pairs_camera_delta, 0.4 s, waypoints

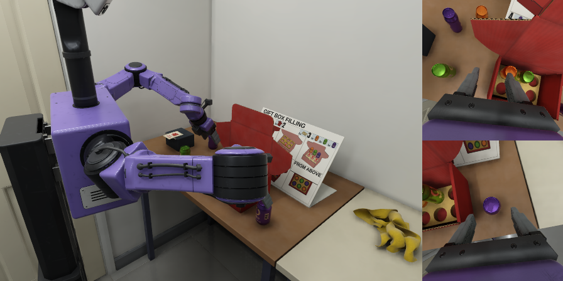R 160 191 963, 41 64 66, 61 34 -71, 78. L 0 -10 1219, 37 59 72, 73 31 -62, 58. Base. Camera 1565, 1 -90 -43

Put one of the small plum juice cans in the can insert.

R: position x=+27 y=+41 z=+45 rotation rx=+0.3 ry=+0.0 rz=-0.1 | L: position x=+0 y=+0 z=-1 rotation rx=+0.0 ry=+0.1 rz=-0.1 | base forward=+0 left=+0 turn_left=+0.0
